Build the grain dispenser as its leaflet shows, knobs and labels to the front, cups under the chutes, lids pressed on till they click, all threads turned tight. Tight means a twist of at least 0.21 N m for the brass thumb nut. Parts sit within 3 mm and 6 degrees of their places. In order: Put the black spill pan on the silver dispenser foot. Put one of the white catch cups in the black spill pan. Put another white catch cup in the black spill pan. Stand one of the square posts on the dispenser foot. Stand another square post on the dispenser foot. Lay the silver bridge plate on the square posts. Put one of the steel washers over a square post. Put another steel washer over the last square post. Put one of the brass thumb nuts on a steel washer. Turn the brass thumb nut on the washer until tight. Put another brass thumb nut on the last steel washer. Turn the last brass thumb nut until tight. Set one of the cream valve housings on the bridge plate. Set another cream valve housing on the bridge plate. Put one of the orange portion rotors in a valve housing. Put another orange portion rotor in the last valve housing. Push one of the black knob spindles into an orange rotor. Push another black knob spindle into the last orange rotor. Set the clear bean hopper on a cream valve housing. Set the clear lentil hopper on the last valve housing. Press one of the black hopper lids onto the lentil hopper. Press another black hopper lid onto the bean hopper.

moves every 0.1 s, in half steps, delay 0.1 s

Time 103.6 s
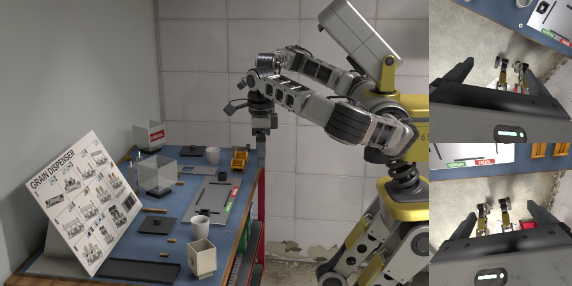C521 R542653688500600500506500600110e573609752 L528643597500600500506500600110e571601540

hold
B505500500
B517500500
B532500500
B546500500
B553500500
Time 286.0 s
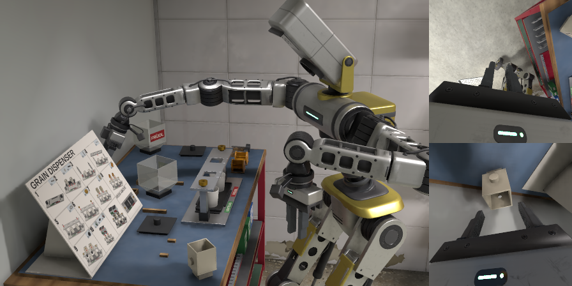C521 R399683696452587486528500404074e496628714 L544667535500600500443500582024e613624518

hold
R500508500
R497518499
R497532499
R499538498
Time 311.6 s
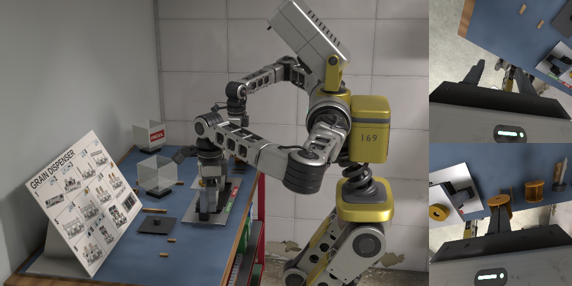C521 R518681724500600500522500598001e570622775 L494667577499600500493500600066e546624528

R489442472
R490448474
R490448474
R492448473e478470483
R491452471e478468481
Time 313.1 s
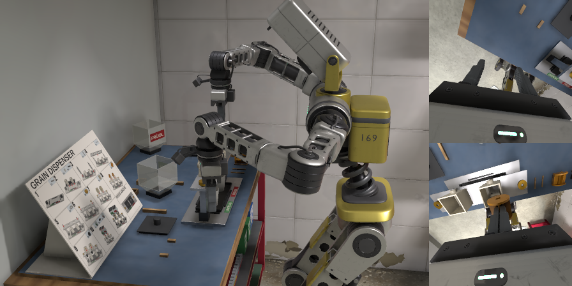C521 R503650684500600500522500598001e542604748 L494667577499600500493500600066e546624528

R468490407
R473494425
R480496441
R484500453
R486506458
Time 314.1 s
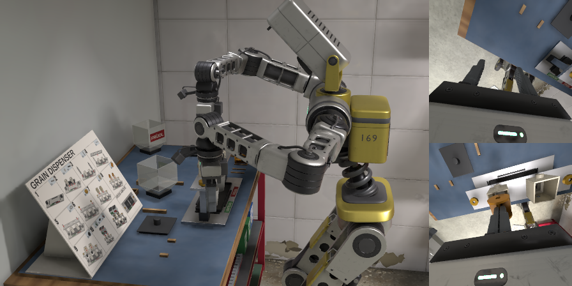C521 R493652655500600500522500598001e528604718 L494667577499600500493500600066e546624528

hold
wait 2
R498504501
R498508501
R499510503
R501510502
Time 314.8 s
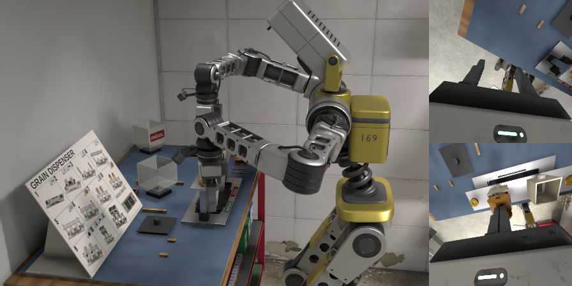C521 R493653655500600500522500598001e528604718 L494667577499600500493500600066e546624528

R500510500
R499512498
R500512500500498500500
R500512500
R500510500
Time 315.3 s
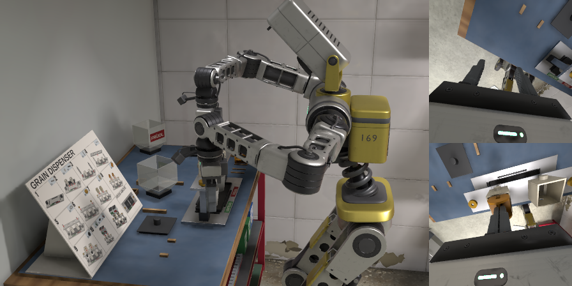C521 R493656656500600500521500598001e528606719 L494667577499600500493500600066e546624528

R500510500
R500510500
R500512500
R500512500e500498500
R500512500
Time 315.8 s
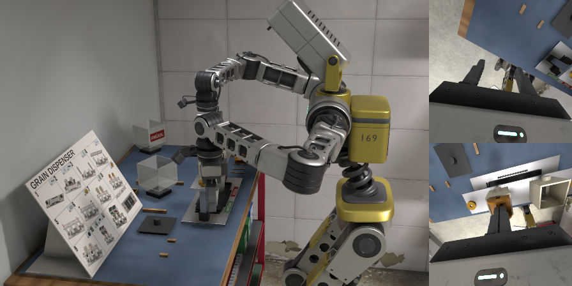C521 R493659655500600500521500598001e527607719 L494667577499600500493500600066e546624528

R500510500 L500500500
R500510500
R500512500
R500512500
R500510500
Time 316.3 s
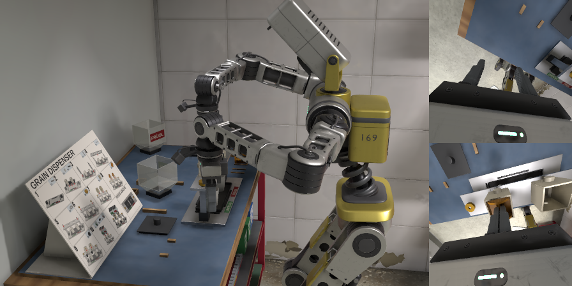C521 R493663655500600500521500598001e527608719 L494667577499600500493500600066e546624528

R500510500
R500512500
R500512500
R500510500
R500510500
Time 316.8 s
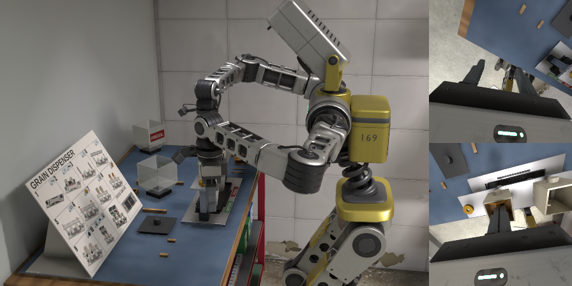C521 R493666655500600500521500598001e527609719 L494667577499600500493500600066e546624528

R500512500
R500512500
R498510501
R498508501
R500506500
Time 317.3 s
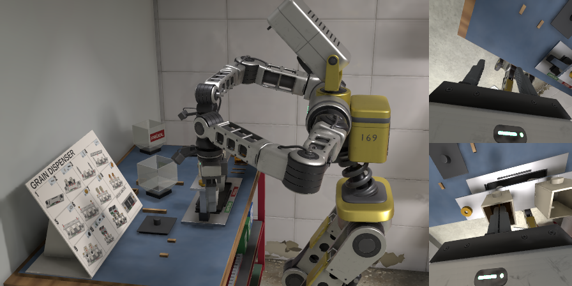C521 R493669655500600500521500598001e526611719 L494667577499600500493500600066e546624528

hold
hold
R500502500500500500511
R500500500
hold
R500496500
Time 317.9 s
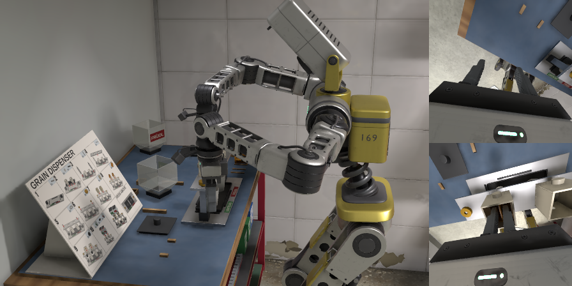C521 R493669655500600500521500598012e526611720 L494667577499600500493500600066e546624528

R500484500
R501468502
R502452512
R507446523500500500504
R513456540
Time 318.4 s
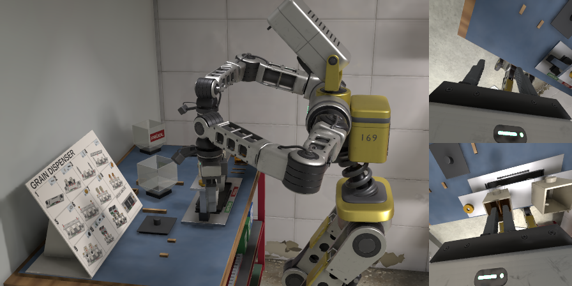C521 R493661657499600500521501598012e528606722 L494667577499600500493500600066e546624528

R517474556
R521492571
R526504584
R530512595e540504587
R534516605e550508590
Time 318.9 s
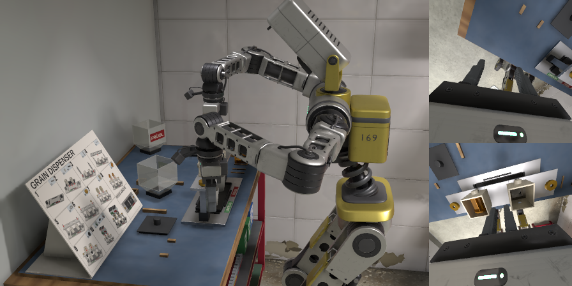C521 R498656673499600499521501598016e534605737 L494667577499600500493500600066e546624528

R534522609e559516591
R534528609
R532536605
R533542603
R533548601
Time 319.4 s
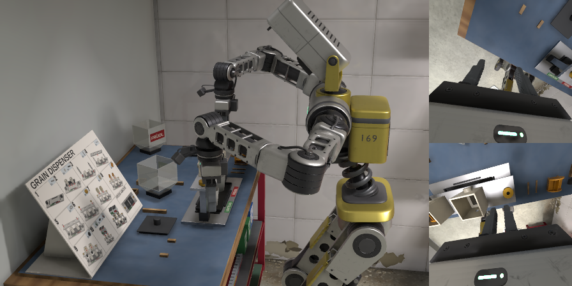C521 R509664705499600499521501598016e555613765 L494667577499600500493500600066e546625528

R530552600e577530554
R530554600
R531552597
R528550590
R524544579
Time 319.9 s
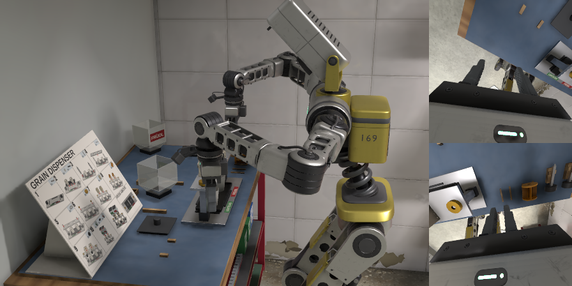C521 R518679732499600499521501598016e577622777 L494667577499600500493500600066e546624528

R518536564
R516530552502502499500
R514532542
R512536536
R508536525
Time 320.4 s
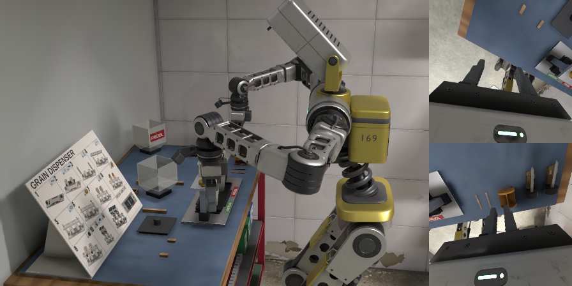C521 R523689747500600500522500598016e588626780 L494667577499600500493500600066e546624528

R502532512
R501518504
hold
hold
hold
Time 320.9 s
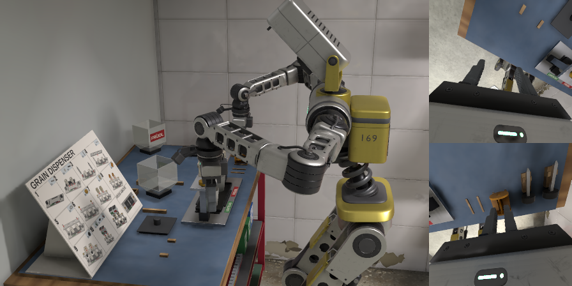C521 R524694750500600500522500598016e589627780 L494667577499600500493500600066e546624528

R500514500
R500530500
R499538498
R499534498
R500520500
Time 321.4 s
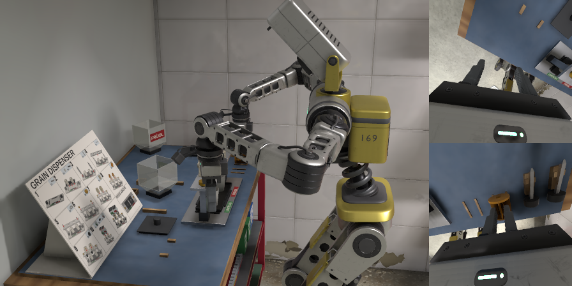C521 R524700750500600500522500598016e588629780 L494667577499600500493500600066e546624528

Re499494503
hold
hold
hold
R502500499500500500484
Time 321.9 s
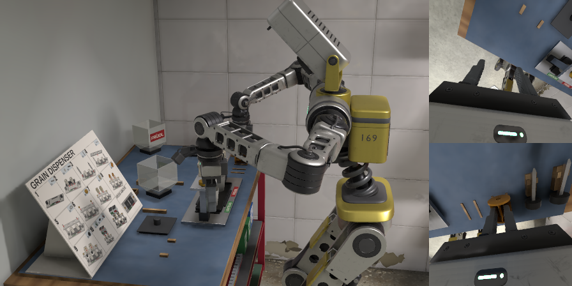C521 R524702750500600500522500598016e587628779 L494667577499600500493500600066e546624528

hold
hold
hold
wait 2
R499486498
R496470495
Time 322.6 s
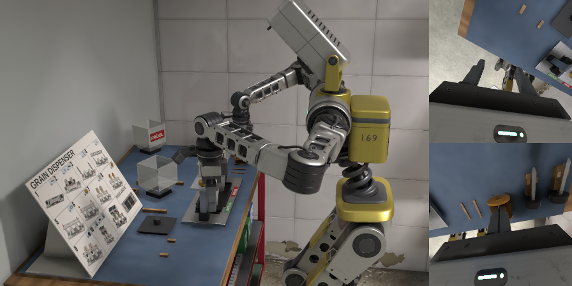C521 R524702750500600500522500598001e587628779 L494667577499600500493500600066e546624528

R492452486
R490442474
R487442462
R484446453
R479442440
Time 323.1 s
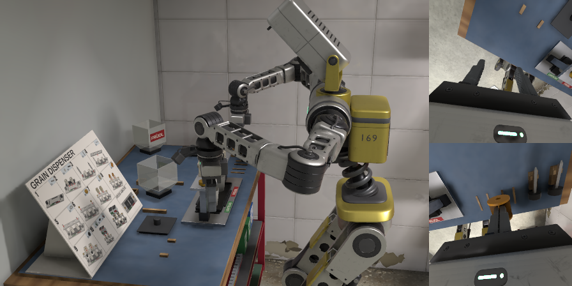C521 R521688743500600500522500598001e585626779 L494667577499600500493500600066e546624528

R474436428e442468482
R472432421
R470430417
R469430415
R469432413
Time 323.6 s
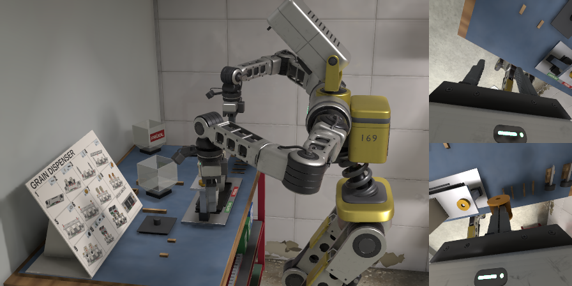C521 R514669722500600500522500598001e568617773 L494667577499600500493500600066e546624528

R468434412e432454445
R468438412
R470442411
R471452415
R474466428
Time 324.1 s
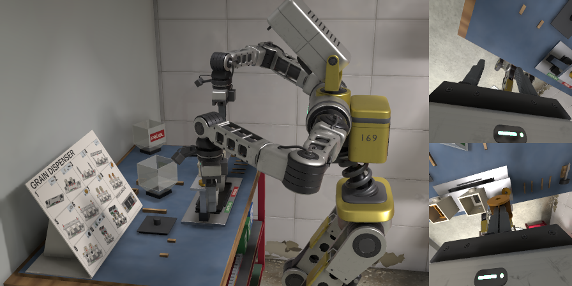C521 R504651696500600500522500598001e546605754 L494667577499600500493500600066e546624528

R478480444
R482494453
R485504461
R491516476e488498481
R496524489
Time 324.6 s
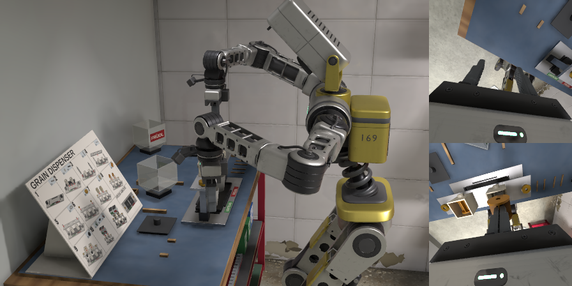C521 R499649684500600500522500598001e539603745 L494667577499600500493500600066e546624528

R500516496
hold
R500500500
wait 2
R499504503
R499508503
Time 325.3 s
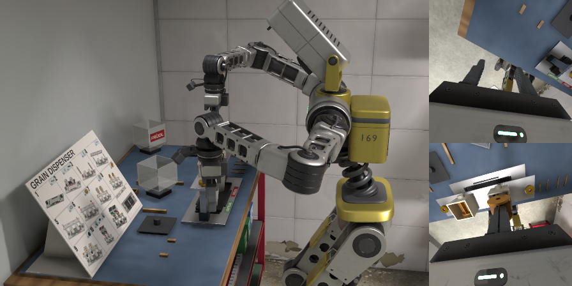C521 R499653684500600500522500598001e539603744 L494667577499600500493500600066e546624528

R500510500501500502500
R500510500
R500512500
R500512500
R500510500
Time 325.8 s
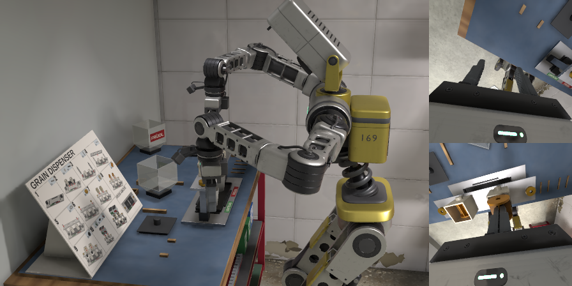C521 R499656684499600500522500598001e538605744 L494667577499600500493500600066e546624528

R500510500
R500512500
R500512500
R500510500
R500510500
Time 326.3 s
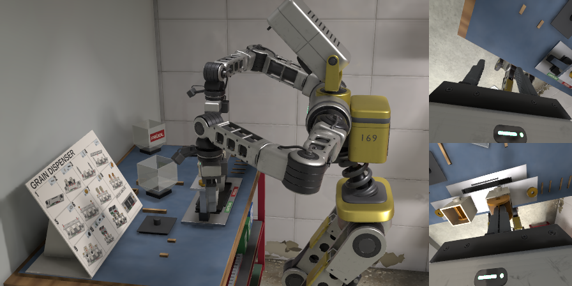C521 R499659684499600500522500598001e538606745 L494667577499600500493500600066e546624528

R500510500
R500510500
R500510500
R500510500
R500510500
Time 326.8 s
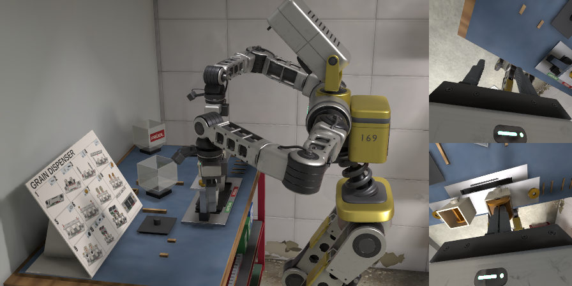C521 R499661684499600500522500598001e538607745 L494667577499600500493500600066e546624528

R500512500
R500512500
R500510500
R500510500
R500510500
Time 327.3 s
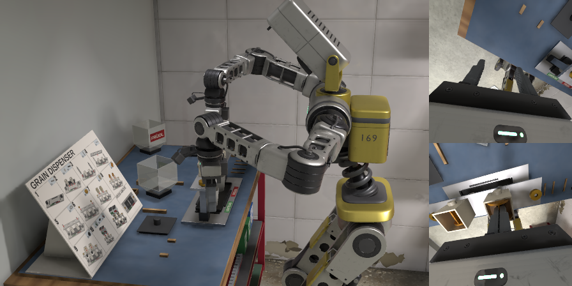C521 R499664684499600500522500598001e537609745 L494667577499600500493500600066e546624528

R500512500
R500512500
R498510501
R498510501
R500510500
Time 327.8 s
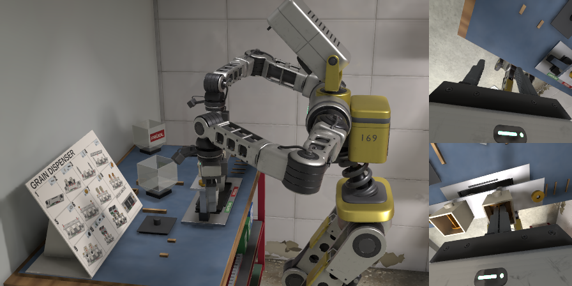C521 R499668684499600500522500598001e537611745 L494667577499600500493500600066e546624528

R502510499
R500510500
R500510500
hold
hold
R498502501500500500511
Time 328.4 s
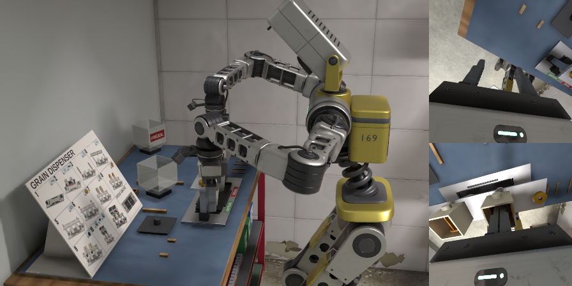C521 R499670684499600500522500598001e537612745 L494667577499600500493500600066e546624528

hold
hold
R500496500
R500484500
R500470500
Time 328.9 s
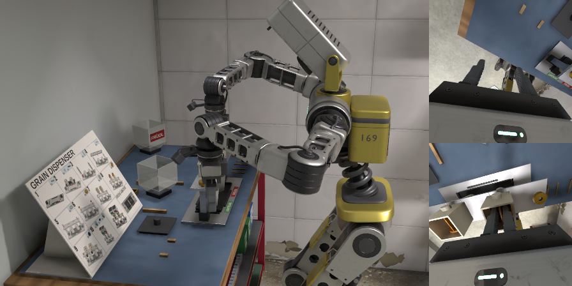C521 R499670684499600500522500598012e537612745 L494667577499600500493500600066e546624528

R501454504
R504444509500500500503
R509454524
R517474543500500500531e530484533
R521498554
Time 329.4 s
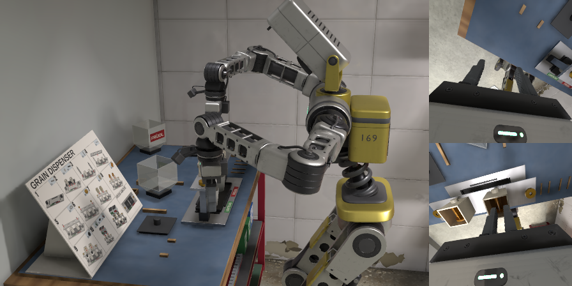C521 R500658686498600500522500598015e540607747 L494667577499600500493500600066e546624528

R522518562
R527534575
R531542587
R534544594
R536546598
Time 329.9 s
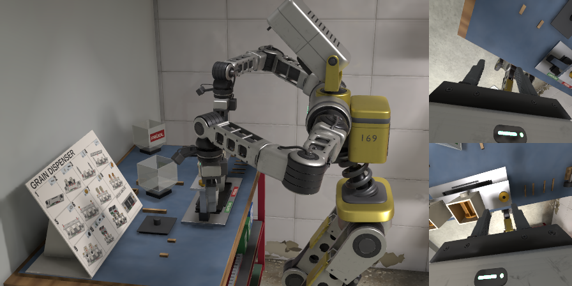C521 R508665708498600500522501598046e556613766 L494667577499600500493500600066e546625528

R538546597e578528551
R538546597501502497500e582526546
R535546596e581528537
R536548598
R536546598
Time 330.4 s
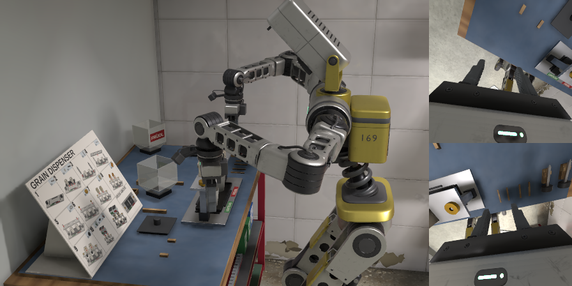C521 R518677735499600500523500597046e580621778 L494667577499600500493500600066e546625528

R535544596
R531540585
R526536573
R520530559
R518526547
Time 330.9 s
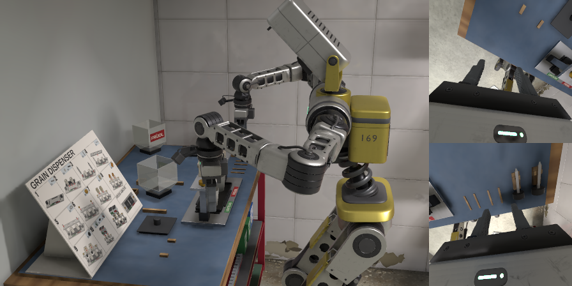C521 R527688756499600500522500597046e595626780 L494667577499600500493500600066e546624528

R514528542
R511532534
R509534522
R505530513
R502518506
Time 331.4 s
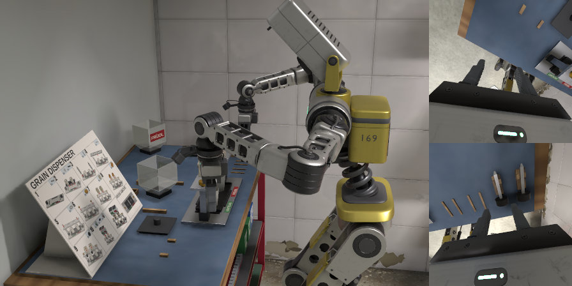C521 R531696766500600500522500597046e600628780 L494667577499600500493500600066e546624528

hold
hold
hold
hold
R500512500497500499500
R500526500494500500500
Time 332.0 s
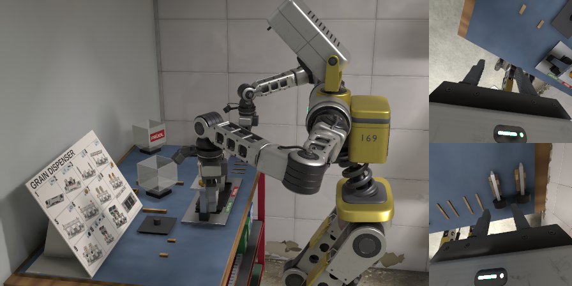C521 R531699767499600500523500597046e600629780 L494667577499600500493500600066e546624528

R500536500492500501500
R500538500494500502500
R500528500
R500516500
R499508498
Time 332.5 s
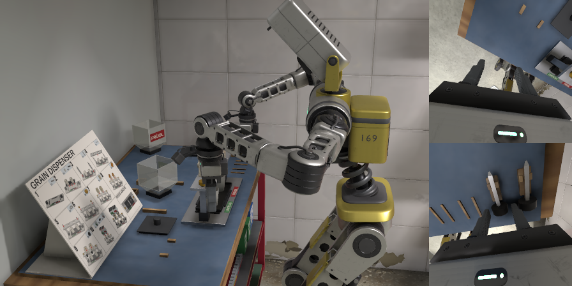C521 R531707767499600495523505597046e599630780 L494667577499600500493500600066e546624528

hold
R500500500
R500500500500500500460
R500500500500500500460
R500500500500500500466
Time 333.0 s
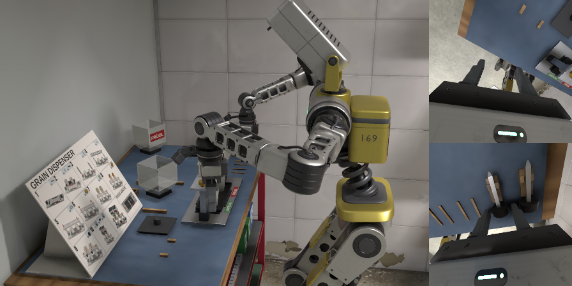C521 R531708767499600495523505597034e599630780 L494667577499600500493500600066e546624528

hold
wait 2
R500482500504500499500
R499464498510500498500
R497448486
R497440469
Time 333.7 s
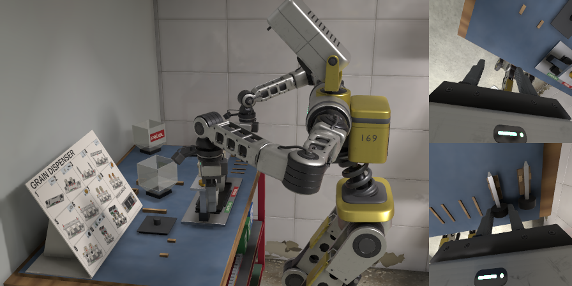C521 R531703766499600500522500597032e600629780 L494667577499600500493500600066e546624528

R496442450499500498500e487486501
R494452436e476484499 Le503494501
R492454417e463486497
R492452402e451482495
R491450394499500498500
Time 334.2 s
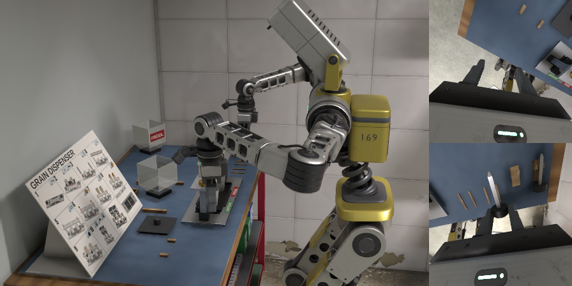C521 R529688749500600500523500597032e592625780 L494667577499600500493500600066e546624528

R492448391
R492448390
R490448390
R490448390497500499500
R490448390e410456449
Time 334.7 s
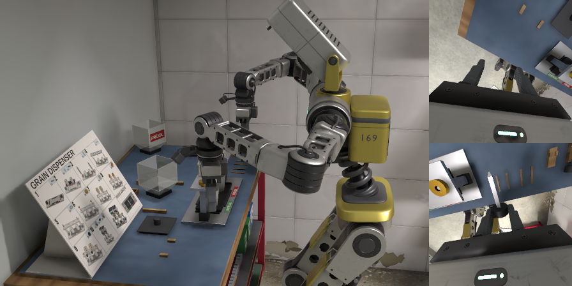C521 R526675722501600500523499597032e574619776 L494667577499600500493500600066e546624528

R491450388499500498500e410450438
R491452388e415452430
R490456386e420460421
R490462386497500499500e428464414
R490472392e438470412
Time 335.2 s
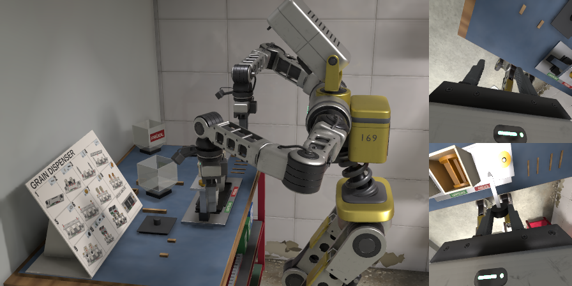C521 R523662691502600500523499597032e549607758 L494667577499600500493500600066e546624528

R490478403e449478419
R494486423e464486435
R495492444e476490449
R495496455497498499500e482494460
R496496456
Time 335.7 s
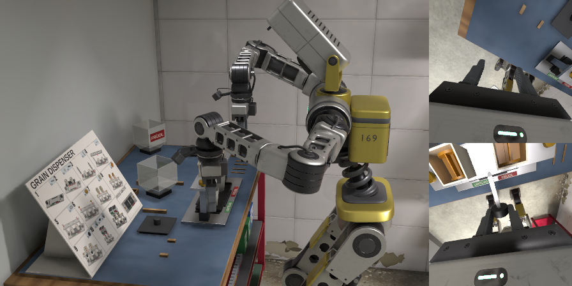C521 R521656666503600499523500597032e535600736 L494667577499600500493500600066e546624528

R497496458500500500500
R497496458
R497496458500500500500
R495500459
R495508465
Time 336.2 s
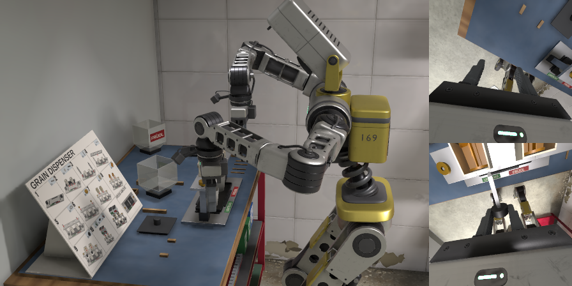C521 R520655656503600499522500598032e532600727 L494667577499600500493500600066e546624528

R497518475
R499528485
R502532493
R501534497
R499534498
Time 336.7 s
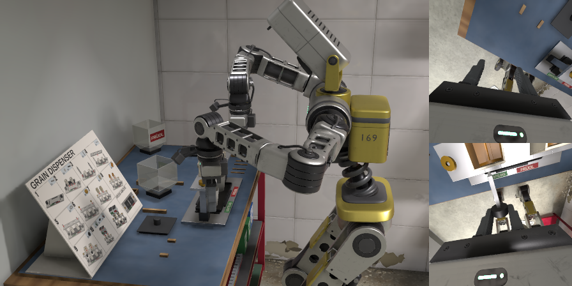C521 R519662649503600499522500598032e529603721 L494667577499600500493500600066e546624528

R500536500
R500536500
R500538500
R500534500e497510497
R500520500
